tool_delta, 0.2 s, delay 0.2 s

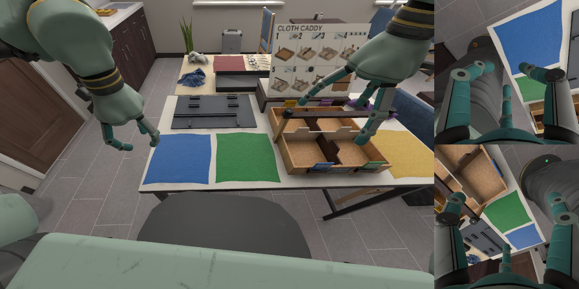R 284 220 266, 0 100 0, -87 0 -49, 142, tips 0 -82 147, 71 41 147, -71 41 147. L -199 296 247, 0 100 0, -18 0 98, 50, tips 0 33 146, 29 -16 147, -29 -16 146. Base. Head 5 52. Camera 530, 0 79 61, 100 0 0

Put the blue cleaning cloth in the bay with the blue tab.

R501500500500500500500i500500500 L499500500500500500501t500501500i500500500m500500500 B494505568
